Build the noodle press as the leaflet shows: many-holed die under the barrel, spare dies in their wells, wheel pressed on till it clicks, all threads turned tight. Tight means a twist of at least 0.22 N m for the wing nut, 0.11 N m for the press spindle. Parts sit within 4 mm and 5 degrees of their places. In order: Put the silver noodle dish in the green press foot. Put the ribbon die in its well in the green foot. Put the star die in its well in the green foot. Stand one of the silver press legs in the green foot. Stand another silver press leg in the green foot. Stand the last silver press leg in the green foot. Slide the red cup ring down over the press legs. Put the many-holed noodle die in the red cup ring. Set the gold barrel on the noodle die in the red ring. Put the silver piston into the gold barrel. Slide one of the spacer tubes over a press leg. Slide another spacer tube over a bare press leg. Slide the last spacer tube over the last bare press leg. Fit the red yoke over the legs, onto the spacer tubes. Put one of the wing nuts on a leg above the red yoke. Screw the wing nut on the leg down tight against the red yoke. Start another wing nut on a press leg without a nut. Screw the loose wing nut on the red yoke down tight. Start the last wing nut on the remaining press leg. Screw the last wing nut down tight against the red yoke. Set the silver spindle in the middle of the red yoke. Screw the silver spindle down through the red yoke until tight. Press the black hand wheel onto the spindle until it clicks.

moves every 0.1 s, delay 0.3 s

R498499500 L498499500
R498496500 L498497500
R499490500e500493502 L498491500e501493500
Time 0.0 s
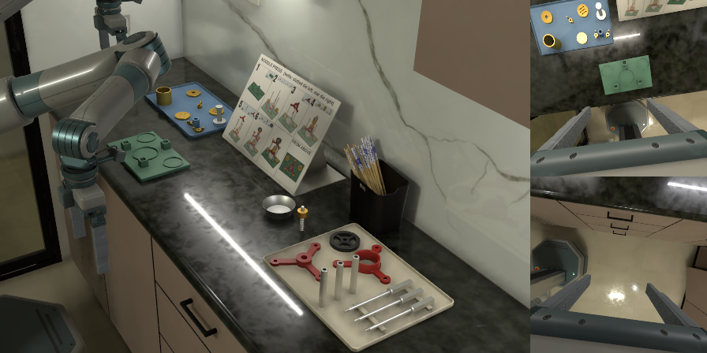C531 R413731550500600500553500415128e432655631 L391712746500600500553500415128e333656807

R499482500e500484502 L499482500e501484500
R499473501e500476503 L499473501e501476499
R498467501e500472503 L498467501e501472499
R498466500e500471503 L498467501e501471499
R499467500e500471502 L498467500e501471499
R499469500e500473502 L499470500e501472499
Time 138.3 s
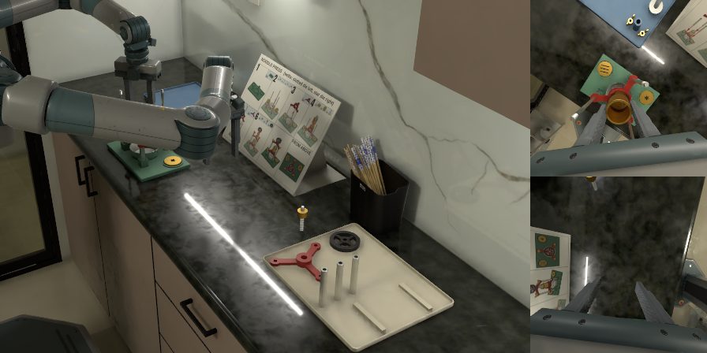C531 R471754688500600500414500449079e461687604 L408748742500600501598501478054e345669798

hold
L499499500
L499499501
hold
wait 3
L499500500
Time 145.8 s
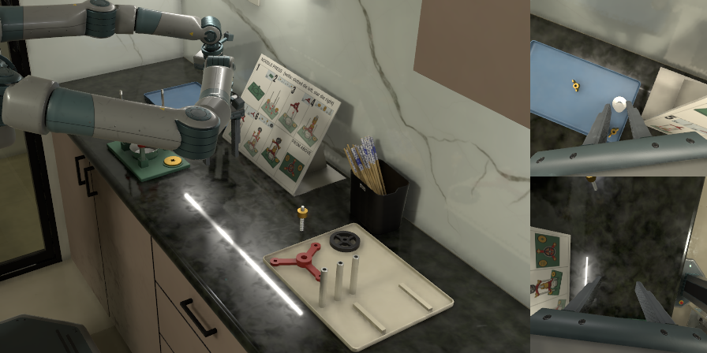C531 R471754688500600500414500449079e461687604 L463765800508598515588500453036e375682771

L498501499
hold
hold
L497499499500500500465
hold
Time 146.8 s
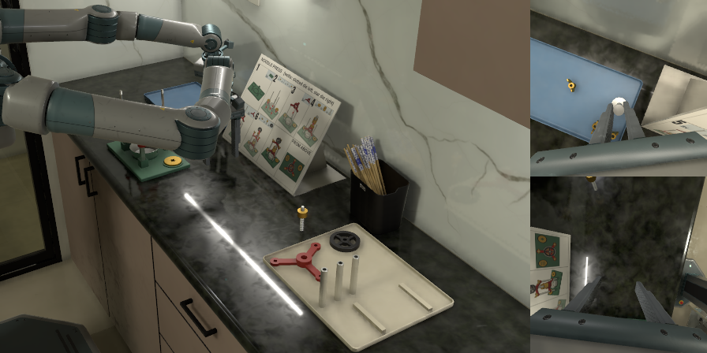C531 R471754688500600500414500449079e461687604 L463770801508598516588500453023e376685769

L497484498
L494469495
L489457490
L481447482
L473442474
L467440469
L464441465
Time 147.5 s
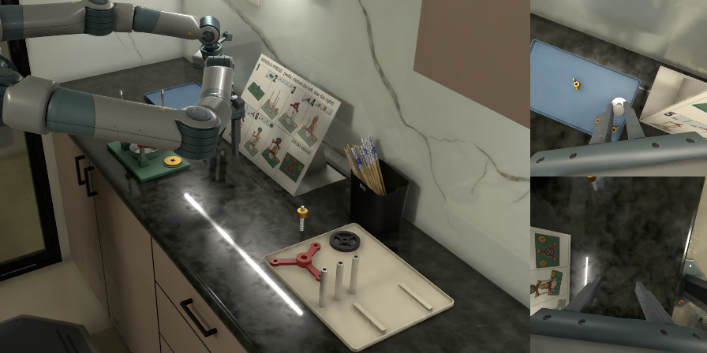C531 R471754688500600500414500449079e461687604 L461760799508598516589500453023e373681774

L462443463
L462445461
L461447460e479466514
L460448459e481467511
L458450459
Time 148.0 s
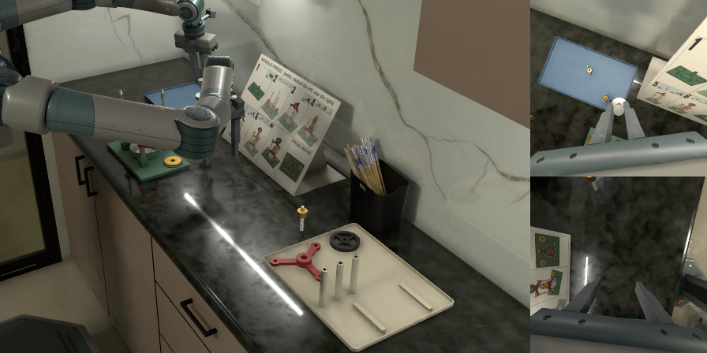C531 R471754688500600500414500449079e461687604 L449738786509598516588500453023e360666788

L457451457
L456454456
L456457455
L454462453
L452468452
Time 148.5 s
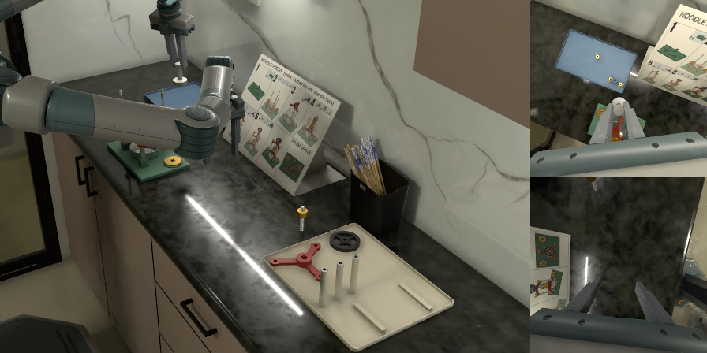C531 R471754688500600500414500449079e461687604 L433718770509598516588500453023e350653793

L453482453499501501500
L457500457e498493499
L467524467
L477544477
L487554486
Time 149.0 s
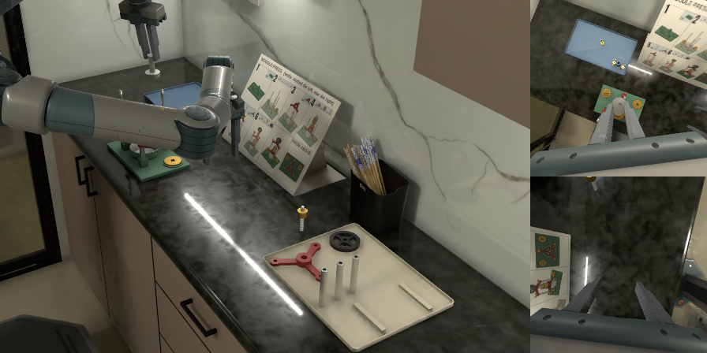C531 R471754688500600500414500449079e461687604 L415705751509598516588499453023e344643795

L493553493
L497541497
L497529499500500500500
L498517499
L499510499
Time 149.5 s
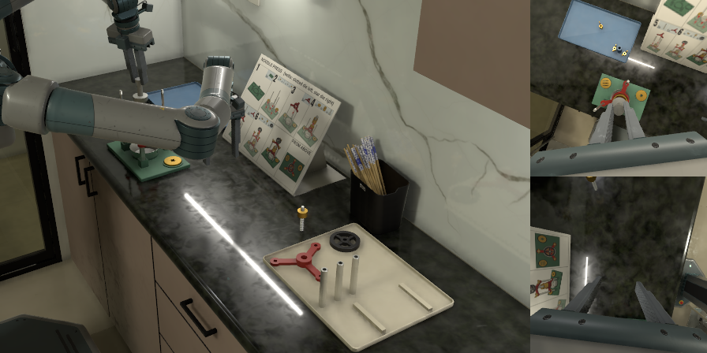C531 R471754689500600500414500449079e461687604 L408723744508599515588500453023e346650796

L499506499
hold
hold
hold
hold
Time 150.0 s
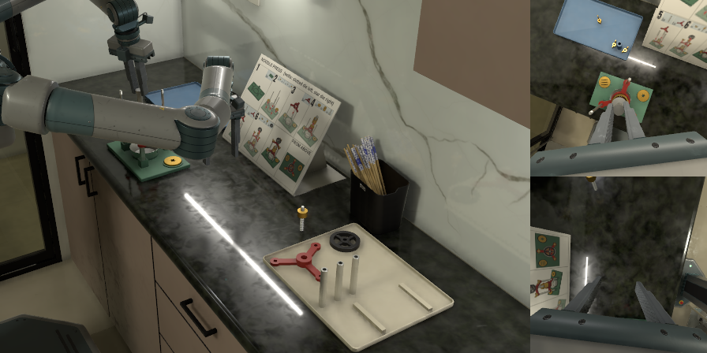C531 R471754688500600500414500449079e461687604 L408729744508598515588500453023e346656796

hold
L499499500
L500499500
hold
hold
L499499500
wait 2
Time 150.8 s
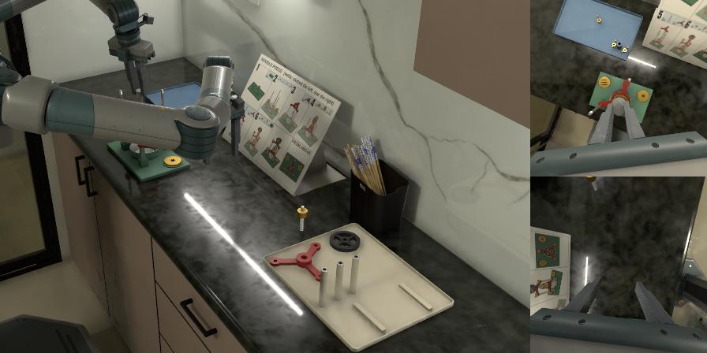C531 R471754688500600500414500449079e461687604 L408730744508598515588500453023e346656796

L499500500
L499502499
L500505499
L500506498
L500506499
L499506499
L499506499
L499507499
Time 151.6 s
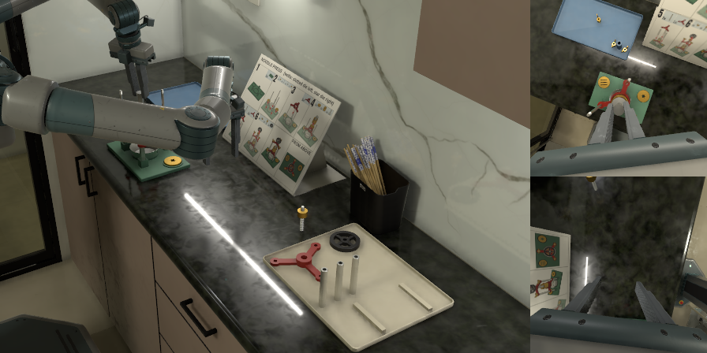C531 R471754688500600500414500449079e461687604 L409732744508598515588500453023e347657796

L499507499
L499507500
L499506500
hold
hold
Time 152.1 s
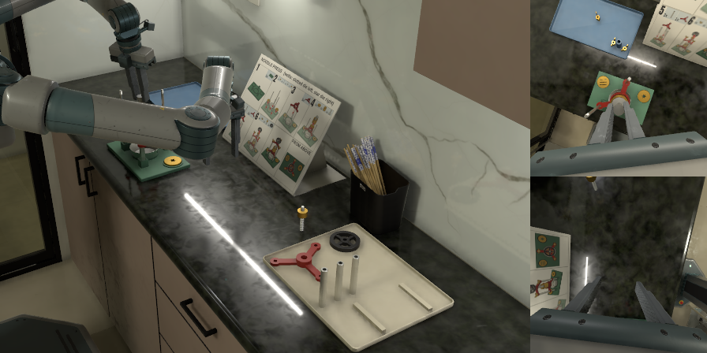C531 R471754688500600500414500449079e461687604 L409735743508598515588500453023e347659796

hold
hold
L499505499
L499512499
L499520499
L499524500e503514499
